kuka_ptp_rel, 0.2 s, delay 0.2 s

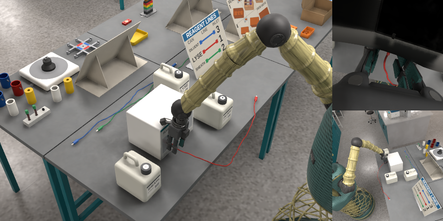R joints 140 -10 4 105 2 -29 40, 753 -124 89, 10 -6 -99, -53 -85 -1, 42. Torso joints 575. Base. Camera 679 1079 1396, 7 -74 -67, -100 -9 0

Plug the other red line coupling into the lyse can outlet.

PTP_REL {A1 4.41, A2 0.00, A3 -0.47, A4 2.82, A5 1.31, A6 -1.83, A7 1.69}
GRIP(44.8)
